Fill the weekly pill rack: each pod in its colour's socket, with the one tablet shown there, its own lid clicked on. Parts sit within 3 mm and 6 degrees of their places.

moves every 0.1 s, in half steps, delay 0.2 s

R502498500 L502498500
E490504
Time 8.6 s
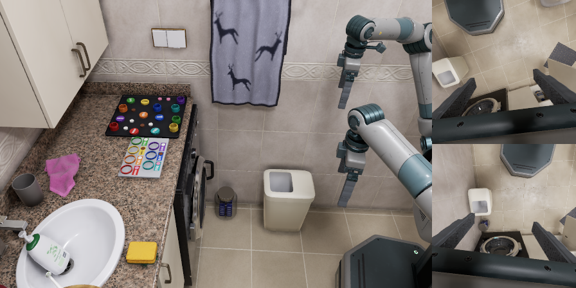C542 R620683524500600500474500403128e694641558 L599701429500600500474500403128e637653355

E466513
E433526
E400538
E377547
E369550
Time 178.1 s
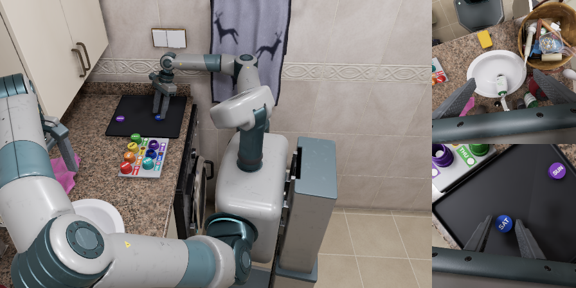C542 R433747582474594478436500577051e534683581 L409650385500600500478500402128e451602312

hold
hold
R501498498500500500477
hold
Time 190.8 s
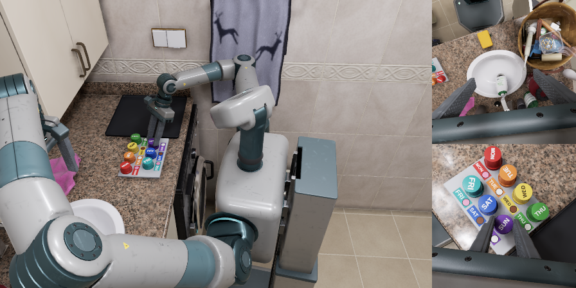C542 R433743530470592475436500577040e532683581 L409650385500600500478500402128e450602312

R504526498
hold
R501514498
R501504498
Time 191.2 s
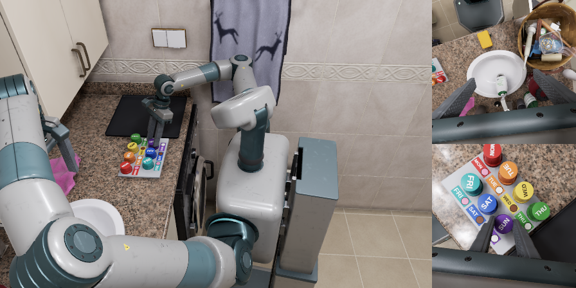C542 R433743530472593478436499577040e528683581 L410650384500600500478500402128e450602312

R503500497
hold
R503500497
hold
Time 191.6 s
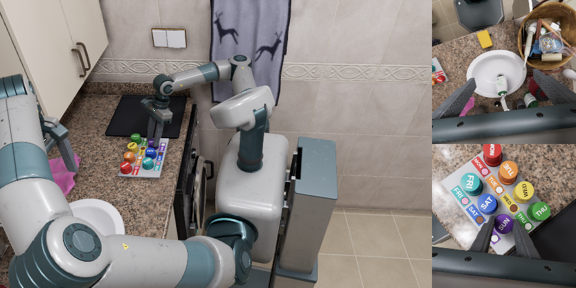C542 R433743530473594478436500577040e528684580 L409650384500600500478500402128e450603312

hold
hold
R503500497498500499510
R503500497498500499508
hold
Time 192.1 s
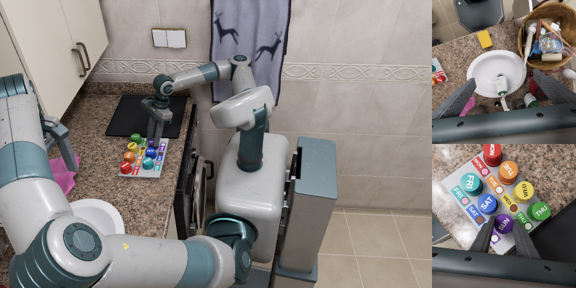C542 R433743530473594478436499577040e528684581 L409650384500600500478500402128e450602312

hold
R501486498
R501466498
R506440502
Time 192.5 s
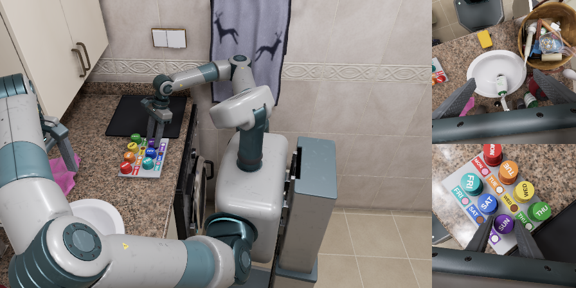C542 R433744529474594478436500577048e528684580 L409650385500600500478500402128e450602312

R515416510
R529402521502500501532
R545400534
R557410544
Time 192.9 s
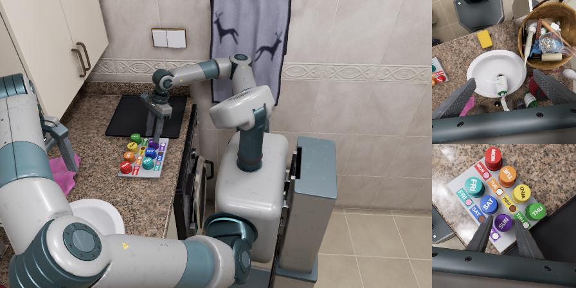C542 R434736530474594478436500577048e528682581 L409650385500600500478500402128e450602312

R563424549
R559444545
R546462535
R531478523
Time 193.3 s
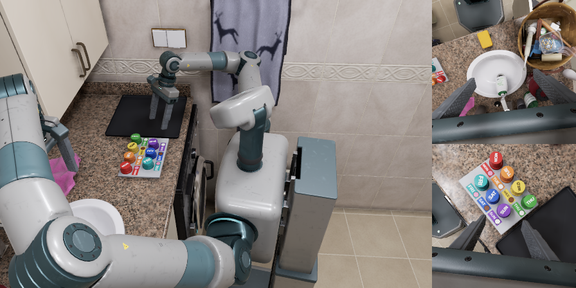C542 R442720537473594478436499577080e537679581 L409650384500600500478500402128e450602312

hold
hold
R504498498
hold
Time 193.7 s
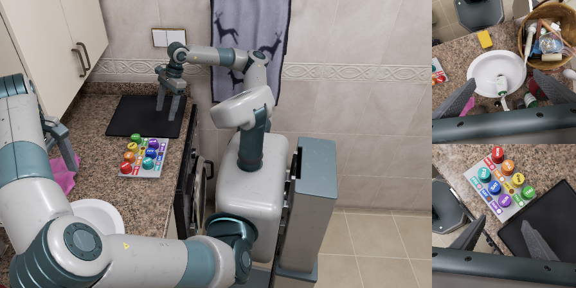C542 R448715542473594478436500577080e543679580 L409650385500600500478500402128e450602312

hold
hold
hold
hold
hold
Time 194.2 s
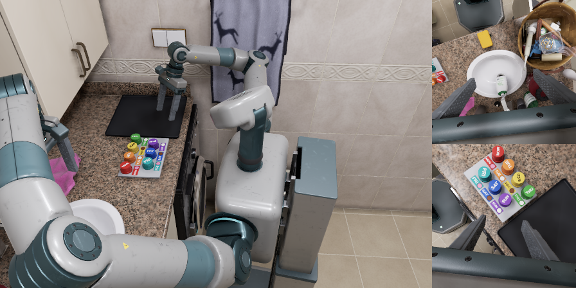C542 R448715542473594478436500577080e544679580 L409650385500600500478500402128e450602312

hold
hold
hold
hold
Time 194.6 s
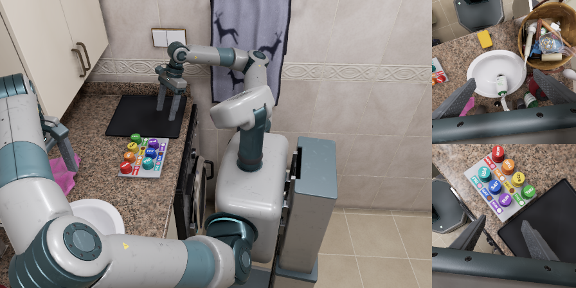C542 R448715542473594478436500577080e544679580 L409650385500600500478500402128e450602312

hold
hold
hold
hold
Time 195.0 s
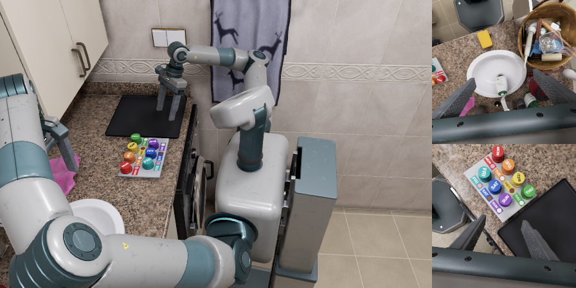C542 R448715542473594478436500577080e544679580 L409650385500600500478500402128e450602312

done
